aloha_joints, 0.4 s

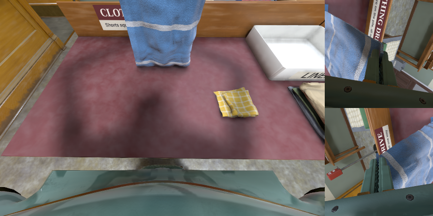R joints 128 24 -62 91 119 -138 21, 599 -129 432, 73 -2 -68, -68 2 -73, 3. L joints 144 25 -86 88 119 -109 6, 604 104 426, 72 -1 -69, 69 -2 72, 3. Torso joints 194. Base. Head 0 62. Camera 198 0 407, 47 0 -88, 0 -100 0
[2.518, 0.444, -1.506, 1.542, 2.069, -1.903, 0.113, 0.03, 2.239, 0.423, -1.079, 1.583, 2.073, -2.401, 0.360, 0.03, 0.194, 0.000, 0.000, 0.000, 0.001, 1.083]

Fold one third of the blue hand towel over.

[2.546, 0.499, -1.546, 1.698, 2.207, -1.931, 0.234, 0.00, 2.299, 0.498, -1.192, 1.725, 2.281, -2.392, 0.506, 0.03, 0.194, 0.000, 0.000, 0.000, 0.001, 1.083]
